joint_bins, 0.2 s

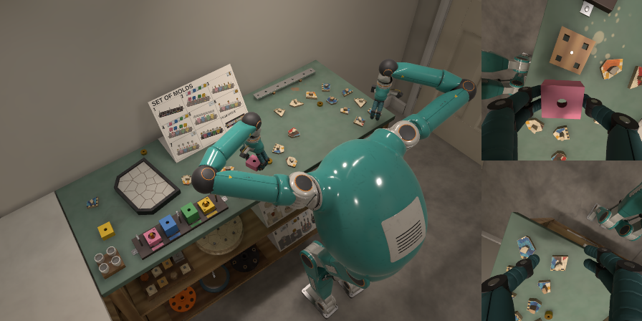R joints -38 91 86 134 -69 99 100, 287 -390 108, 0 0 -100, -51 86 0, 67, tips 0 -43 145, 12 42 147, -12 42 147. L joints 133 90 -84 133 -67 87 89, 377 221 112, 0 -1 -100, 95 32 0, 50, tips 0 34 145, 12 -33 147, -12 -33 147. Torso joints 354. Base. Camera -495 777 1354, 56 -32 -76, -56 -82 -7

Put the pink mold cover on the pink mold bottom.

128 128 128 128 128 128 128 138 128 128 128 128 128 128 128 128 128 120 163 132 124 128 139 84 70 128 128 128 128 128 128 128 128 128 128 128 128 128
